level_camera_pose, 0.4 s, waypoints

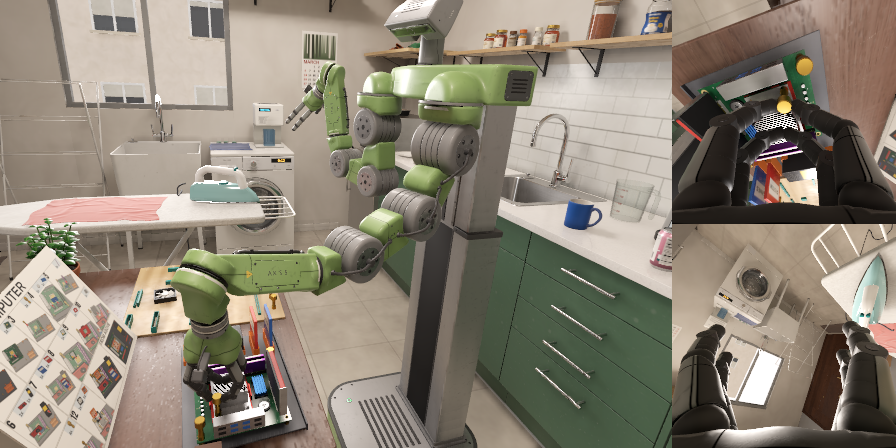R -125 143 1651, -45 62 65, -54 39 -75, 126, tips 18 -74 147, 18 74 147, -18 74 147, -18 -74 147. L -193 542 594, -1 99 17, -100 -1 0, 12, tips 19 14 146, 18 -14 146, -18 -6 144, -18 6 144. Base. Camera 1381, 1 34 94, 100 -4 0
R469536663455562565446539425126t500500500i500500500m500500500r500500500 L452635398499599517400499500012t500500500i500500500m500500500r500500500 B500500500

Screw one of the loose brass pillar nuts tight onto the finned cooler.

L452636398500598517400499505001t500490496i500511496m500506498r500494498
